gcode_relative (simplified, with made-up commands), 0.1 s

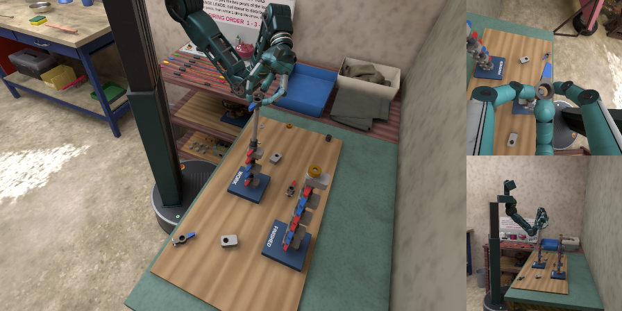R 289 -401 406, -48 -48 -73, -63 77 -10, 27, tips 0 -22 143, 19 11 155, 19 -11 99. Base. Camera 159 -1014 842, 7 68 -73, 100 -9 2

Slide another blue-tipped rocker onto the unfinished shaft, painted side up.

G91 G1 X-0.2 Y0.2 Z-6.4 A0.0 B0.0 C0.0 S11.9
